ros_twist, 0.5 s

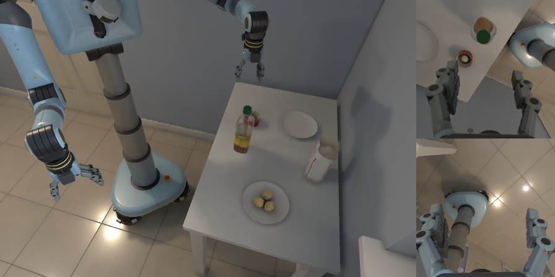R 516 -241 350, 0 0 -100, 0 -100 0, 104. L 365 468 408, 2 -2 -100, -31 -95 2, 75. Camera 1064 -95 1075, -57 31 -76, 48 88 0

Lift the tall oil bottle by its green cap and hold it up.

right_twist: {linear: {x: 0.000, y: 0.000, z: 0.000}, angular: {x: 0.00, y: 0.00, z: 0.00}}
right_gripper: {position: 0.104}
left_twist: {linear: {x: 0.045, y: -0.020, z: -0.141}, angular: {x: 0.03, y: 0.06, z: -0.50}}
left_gripper: {position: 0.075}
